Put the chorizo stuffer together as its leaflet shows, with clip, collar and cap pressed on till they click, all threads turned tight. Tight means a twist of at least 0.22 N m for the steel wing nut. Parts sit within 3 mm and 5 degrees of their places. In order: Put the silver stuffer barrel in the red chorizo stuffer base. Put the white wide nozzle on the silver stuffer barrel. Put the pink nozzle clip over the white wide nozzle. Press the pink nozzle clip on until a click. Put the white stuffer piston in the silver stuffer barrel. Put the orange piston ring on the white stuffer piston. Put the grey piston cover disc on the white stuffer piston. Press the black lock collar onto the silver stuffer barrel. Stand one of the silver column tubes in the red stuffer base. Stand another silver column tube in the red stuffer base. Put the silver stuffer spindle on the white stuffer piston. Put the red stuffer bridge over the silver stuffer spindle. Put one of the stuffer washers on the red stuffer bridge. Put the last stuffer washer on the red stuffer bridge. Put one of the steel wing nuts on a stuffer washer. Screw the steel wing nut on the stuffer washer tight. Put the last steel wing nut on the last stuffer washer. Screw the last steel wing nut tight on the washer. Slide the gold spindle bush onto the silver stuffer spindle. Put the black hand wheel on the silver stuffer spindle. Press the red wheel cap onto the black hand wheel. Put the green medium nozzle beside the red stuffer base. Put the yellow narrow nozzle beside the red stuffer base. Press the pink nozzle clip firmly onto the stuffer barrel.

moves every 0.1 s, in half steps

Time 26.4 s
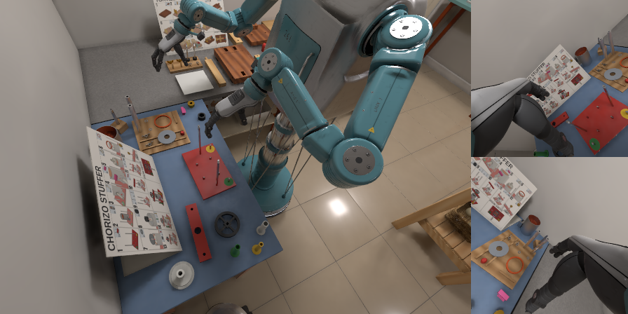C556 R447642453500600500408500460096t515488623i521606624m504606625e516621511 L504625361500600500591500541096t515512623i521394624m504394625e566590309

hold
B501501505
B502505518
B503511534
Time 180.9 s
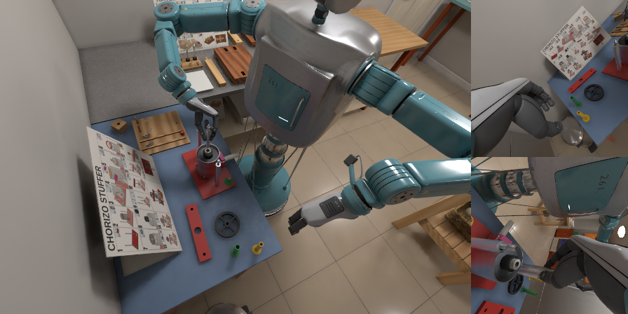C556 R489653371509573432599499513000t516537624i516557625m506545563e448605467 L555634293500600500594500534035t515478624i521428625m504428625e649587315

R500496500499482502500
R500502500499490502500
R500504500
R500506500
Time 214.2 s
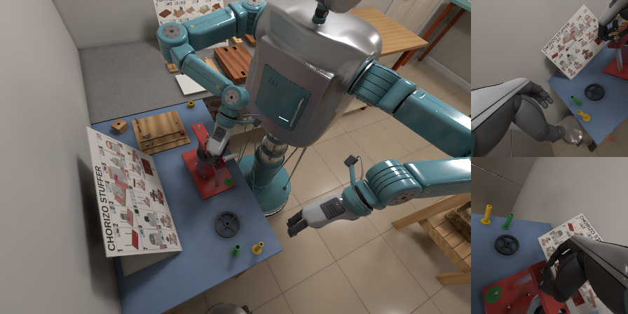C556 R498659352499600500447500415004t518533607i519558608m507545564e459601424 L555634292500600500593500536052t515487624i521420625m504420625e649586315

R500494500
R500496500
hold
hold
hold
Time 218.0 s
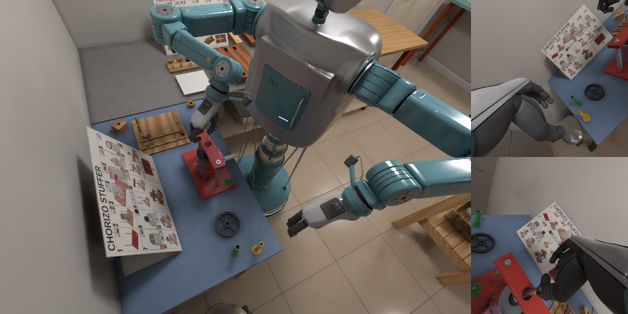C556 R484642365500600499427499432015t517526607i517568608m507544574e452592436 L555634292500600500593500535052t515487624i521420625m504420625e649586315

R425454571502542501500
R421466574502544501500
R418480576502544501500
R416490580502544501500
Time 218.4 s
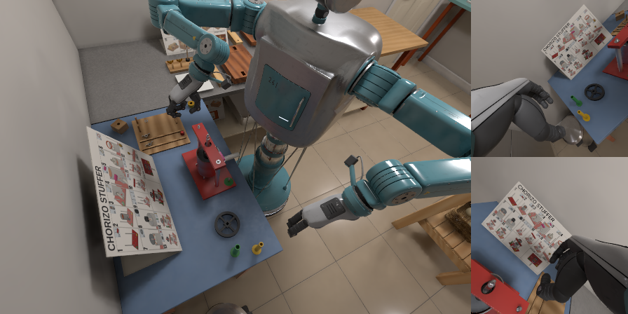C556 R468634380500600499409500458015t517526607i517568608m507544574e448589451 L555634292500600500593500535052t515487624i521420625m504420625e649586315

R416496580502546501500
R417500578500546500500e497496576
R417502578500546500500
R417502578502546501500
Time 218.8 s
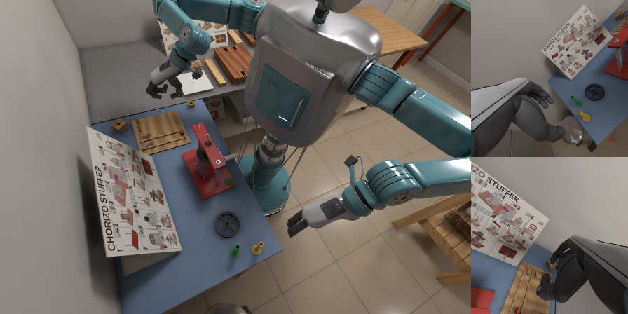C556 R453634395500600499401500485015t517526607i517568608m507544574e447589468 L555634292500600500593500535052t515487624i521420625m504420625e649586315

R418510576502544501500
R420522573500542500500
R427546567500540500500
R439568560502534501500
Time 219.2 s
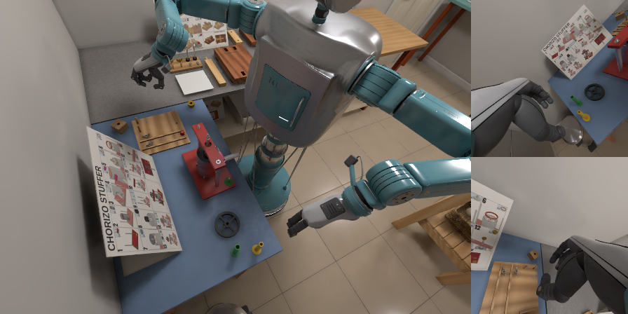C556 R434639413501600499402501520015t517526607i517568608m507544574e449592480 L555634292500600500593500535052t515487624i521420625m504420625e649586315

R451588548502526501500
R460598539500522500500e505522513
R464602534499520502500e504526506
R466602530499518502500e503528504
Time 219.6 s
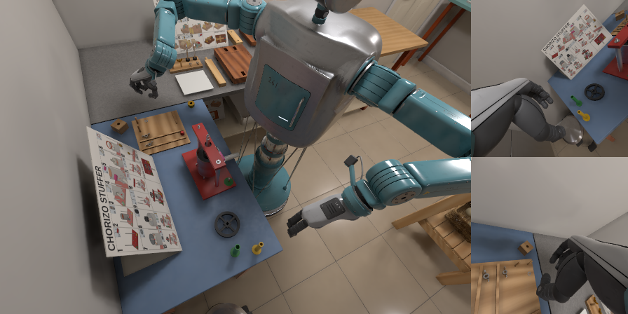C556 R424658421500600500407500537015t517526607i517568608m507544574e450598484 L555634292500600500593500536052t515487624i521420625m504420625e649586315

R467604533500518500500
R465604532500518500500
R465604532499518502500
R465602532499518502500
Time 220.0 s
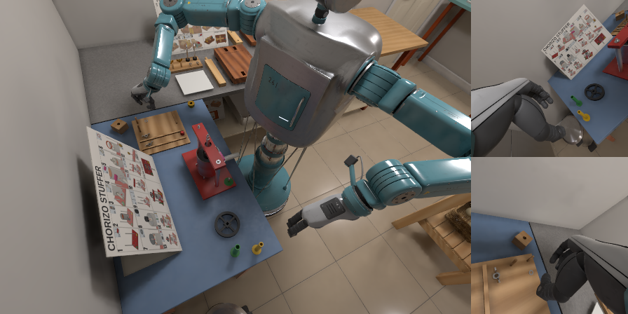C556 R417680428500600500413500549015t517526607i517568608m507544574e451605483 L555634292500600500593500536052t515487624i521420625m504420625e649586315

R470594530499518502500
R475584526499516502500
R481564517500510500500e501522478
R489544508500504500500
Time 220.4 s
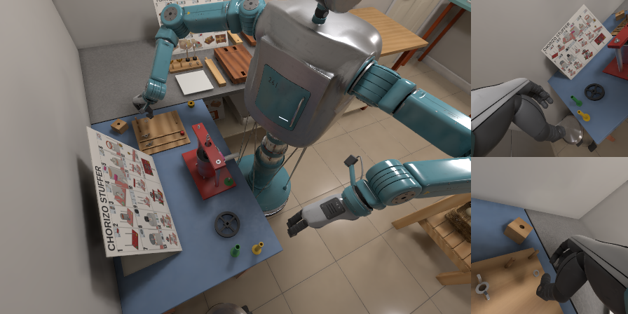C556 R412698434500600500419500559015t517526607i517568608m507544574e451612478 L555634292500600500593500536052t515487624i521420625m504420625e649586315

R496524503
R502516501
R500508500
hold
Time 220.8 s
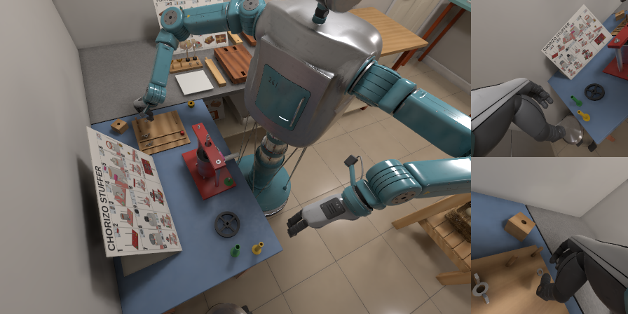C556 R411702434500600500419500559015t517526607i517568608m507544574e451614477 L555634292500600500593500536052t515487624i521420625m504420625e649586315

hold
R500500500
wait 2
R500504500
R500508500
R500512500500502500500
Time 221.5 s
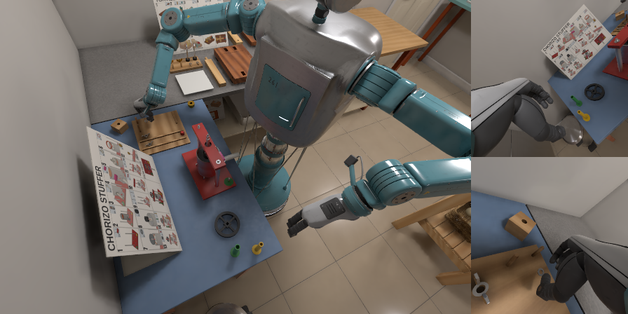C556 R411703434500600500419500559015t517526607i517568608m507544574e452614477 L555634292500600500593500536052t515487624i521420625m504420625e649586315

R500512500
R501512498
R500510500
R500510500
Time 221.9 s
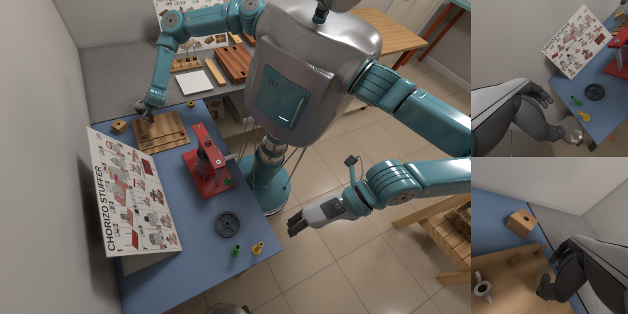C556 R411706434500600500420500560015t517526607i517568608m507544574e452615475 L555634292500600500593500536052t515487624i521420625m504420625e649586315

R498510499
R498510499
R500510500
R500510500
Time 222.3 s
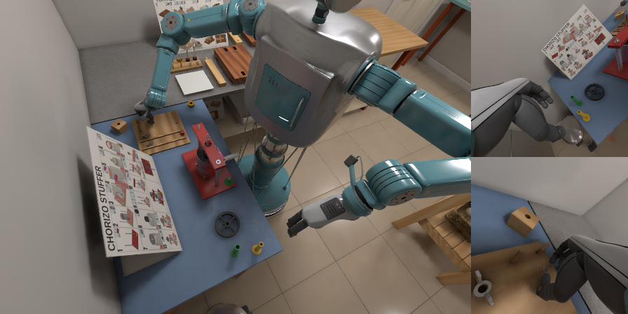C556 R411708434500600500420500560015t517526607i517568608m507544574e452617474 L555634292500600500593500536052t515487624i521420625m504420625e649586315

R500508500
R500506500
R500506500
R502506501
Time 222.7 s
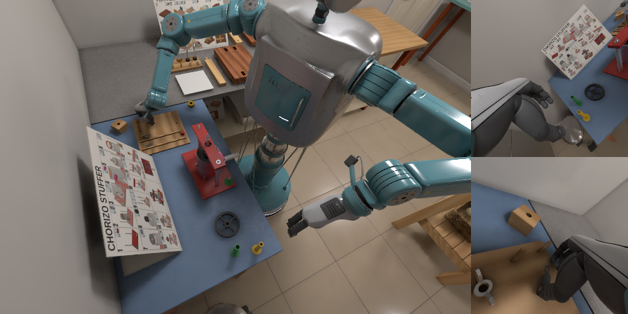C556 R411709434500600500420500560015t517526606i517568607m507544574e452617474 L555634292500600500593500536052t515487624i521420625m504420625e649586315

R500500500t501500500i500500501
hold
hold
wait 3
Rt500505500i500495500
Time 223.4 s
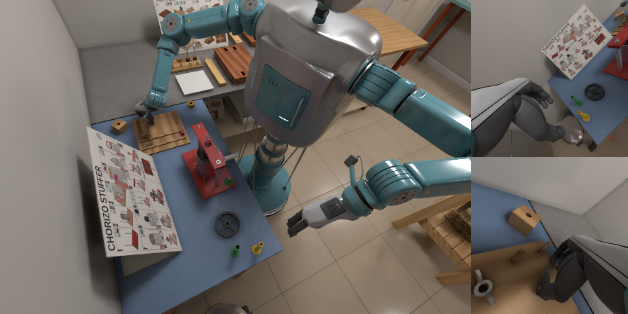C556 R411709434500600500420500560014t518526607i517567608m507544574e452617474 L555634292500600500593500535052t515487624i521420625m504420625e649586315

hold
Ri501495500
Rt500502500i501495500
Ri500495500
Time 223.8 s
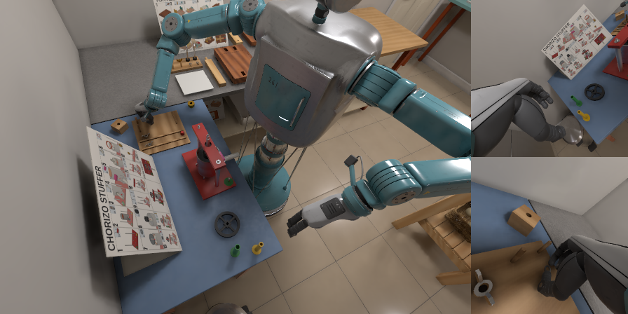C556 R411709434500600500420500560006t518531607i518561608m507544574e452617474 L555634292500600500593500536052t515487624i521420625m504420625e649586315

Rt500502500i500495500
Rt500503500i500495501
Rt500504500i500495501
Rt500501499i500499499
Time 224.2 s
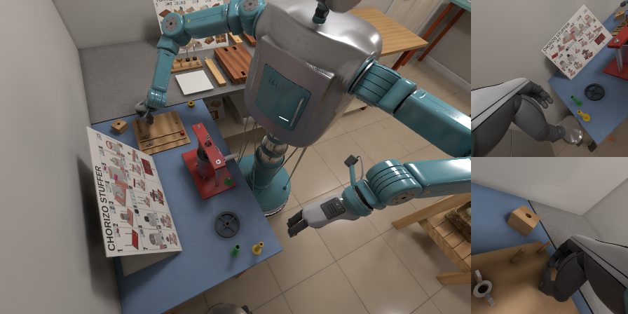C556 R411708434500600500420500560004t517532608i518557609m507544574e452617474 L555634292500600500593500536052t515487624i521420625m504420625e649586315

Rt501503497i501497497m500500497
R502502501
R502496501t500505498i501495498m500500497
R500492500t499503498i501495498m500500497
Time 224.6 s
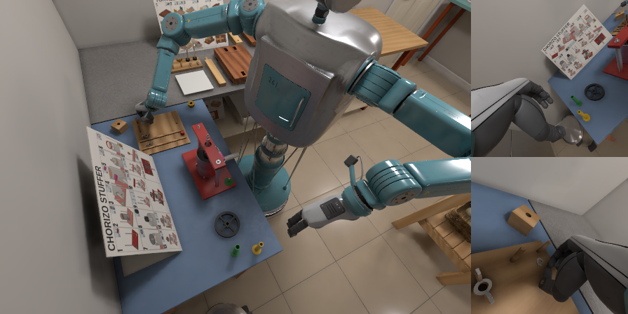C556 R411708434500600500420500560000t518536605i519554606m507544571e452617474 L555634292500600500593500536052t515487624i521420625m504420625e649586315

R498484499t500502500m500500497
R501476498500498500500t500499502i500501502m499500503
R503478499t500503502i500498502m499500505
Rt500504501i500497501
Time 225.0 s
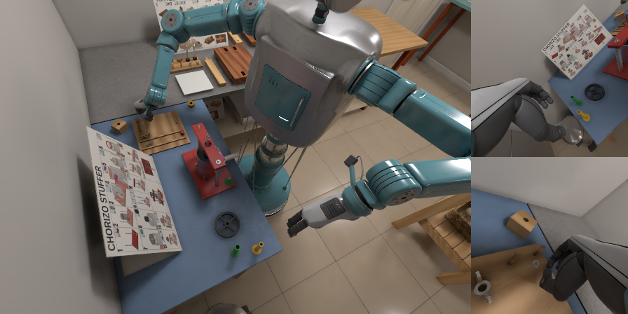C556 R411704434500600500419500559000t518537607i519553608m506543573e452615476 L555634292500600500593500535052t515487624i521420625m504420625e649586315

Rt500505500m500500502
Rt500505500
R494492493t500495500i499508500
R483476483t499489499i498513499
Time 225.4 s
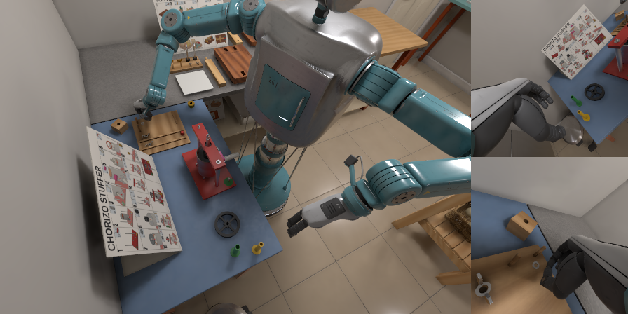C556 R410703433500600500419500559000t518538607i519556608m506543574e452615476 L555634292500600500593500536052t515487624i521420625m504420625e649586315

R479476479500502500500t499487499i498514499
R483492483t500491500i499509500
R491506491
R497510496t500498500
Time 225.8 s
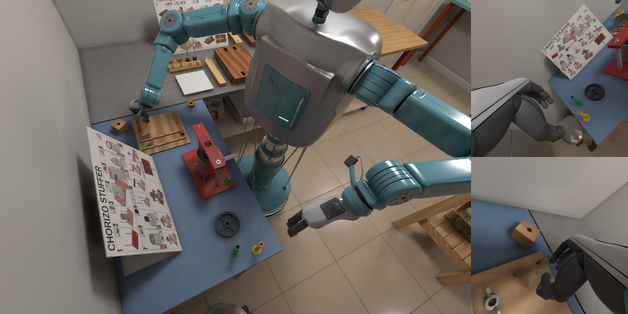C556 R407702430500600500420500560014t518527607i517568608m506543574e451615473 L555634292500600500593500536052t515487624i521420625m504420625e649586315

R500508500
hold
hold
hold
R500504500
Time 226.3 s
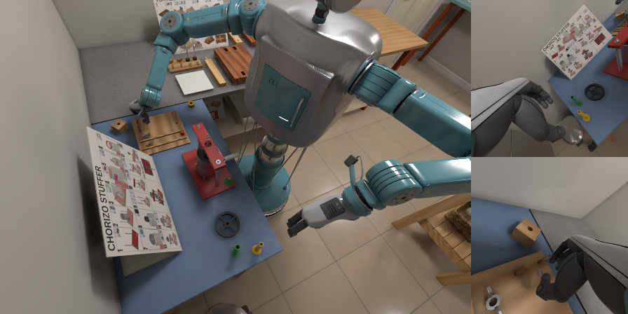C556 R408702430500600500420500560015t517526606i517568608m506543574e451615473 L555634292500600500593500535052t515487624i521420625m504420625e649586315

R500508500
R500510500
R500510500
R500510500
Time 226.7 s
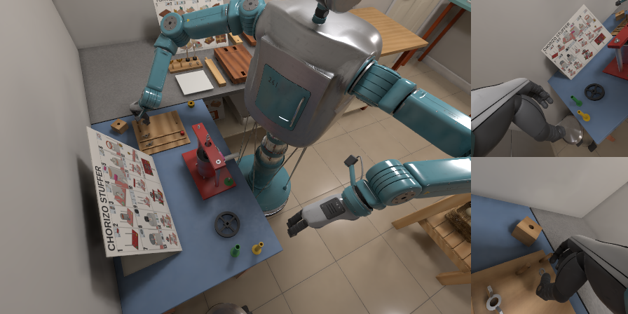C556 R407704430500600500420500560015t517526606i517568608m506543574e452616472 L555634292500600500593500536052t515487624i521420625m504420625e649586315

R500512500
R500512500
R500510500
R500510500
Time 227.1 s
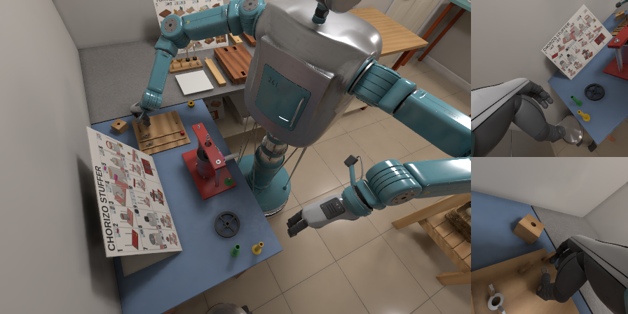C556 R408707430500600500420500560015t517526606i517568608m506543574e452618471 L555634292500600500593500536052t515487624i521420625m504420625e649586315

R500510500
R500510500502500501500
R500508500
R500506500
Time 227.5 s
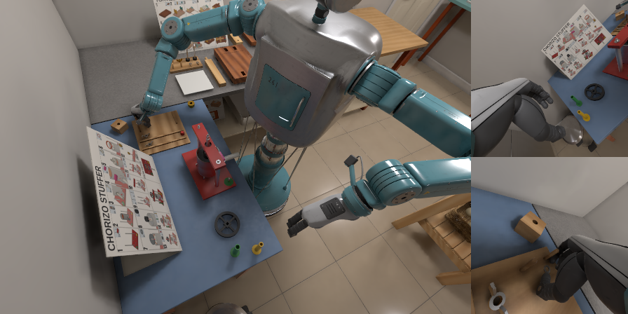C556 R408709430500600501420499560015t517526606i517568608m506543574e452619470 L555634292500600500593500536052t515487624i521420625m504420625e649586315

R500506500
R500506500
R500500500
hold
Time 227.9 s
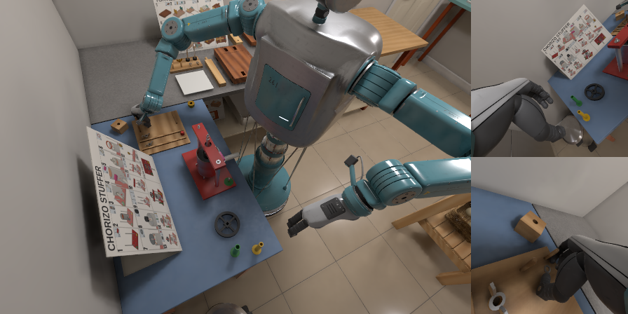C556 R407709430500600501420499560015t517526606i518567607m506543574e452619470 L555634292500600500593500536052t515487624i521420625m504420625e649586315

hold
Ri499500501
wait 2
Rt500502500i500498500
Rt500505500i500495500
Ri501495500
Ri501495500
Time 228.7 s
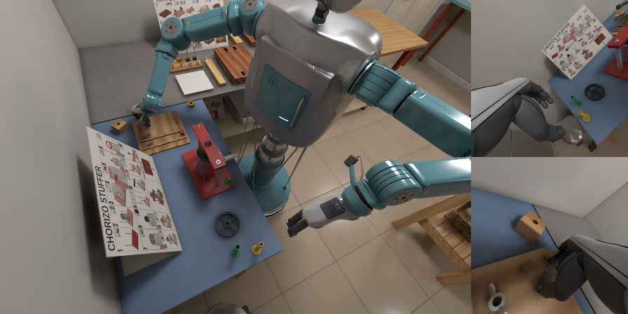C556 R407709430500600501420499560009t517530606i518564608m506543574e452619470 L555634292500600500593500535052t515487624i521420625m504420625e649586315

Rt500502500i500495500
Rt500502500i500495500
Rt500502500i500495500
Rt500503500i500495500
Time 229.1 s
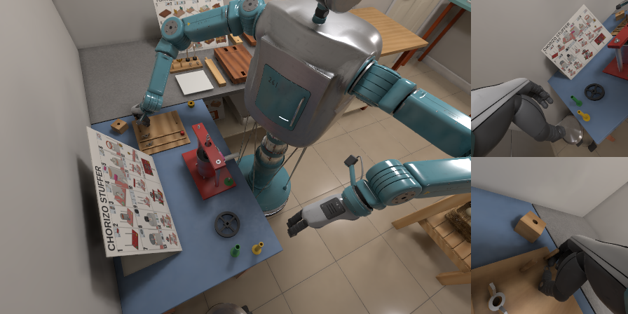C556 R407709430500600501420499560003t517532606i518558608m506543574e452619470 L555634292500600500593500536052t515487624i521420625m504420625e649586315

Rt500501500i500499500
Rt501501499i501498499m500500499
Rt501503498i501497498m500500497
R500498500
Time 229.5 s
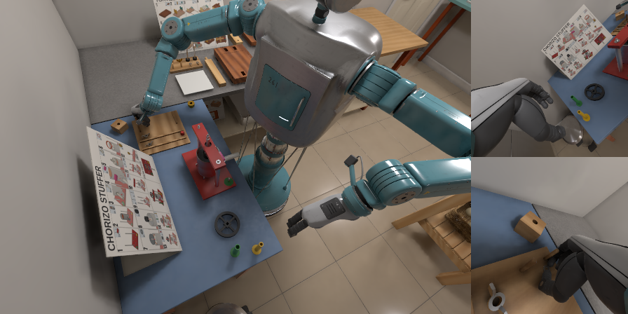C556 R407709430500600501420499560003t518533607i519558608m506543573e452619470 L555634292500600500593500535052t515487624i521420625m504420625e649586315

R500494500t500504498i500495498m500500497
R498488499m500500497
R500482500m500500497
R504470497500498500500m500500497
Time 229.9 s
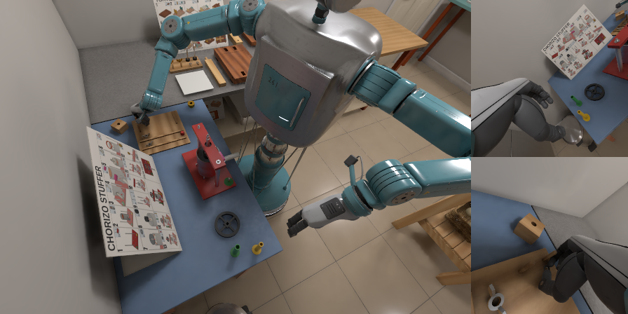C556 R407706430500600500420499560003t518533607i518558608m506544569e452618471 L555634292500600500593500536052t515487624i521420625m504420625e649586315

R509456495500492500500
R518434489500482500500m500500497
R530416483500470500500
R536404479501464498500
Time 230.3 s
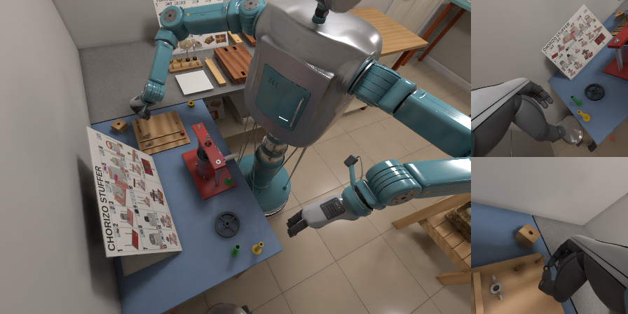C556 R411693428499600500413499549003t518533607i518558608m506544566e451611478 L555634292500600500593500535052t515487624i521420625m504420625e649586315

R539398478501462498500e500450547
R540396477501460498500e503454541
R541398477501460498500e506458540
R544404476501458498500e508464539
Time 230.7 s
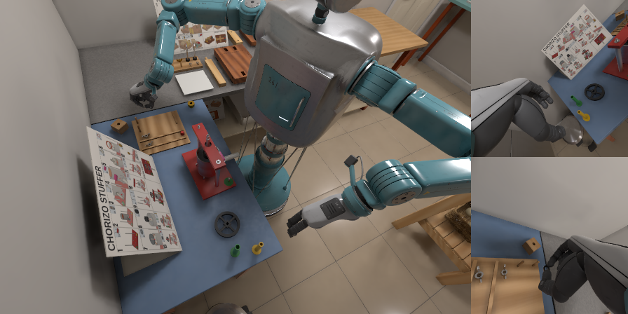C556 R420672423499600500403499522003t518533607i518558608m506543565e452602487 L555634292500600500593500536052t515487624i521420625m504420625e649586315

R547414471500452500500e509470533
R550436468500448500500
R555460468501446498500
R555480468499446497500
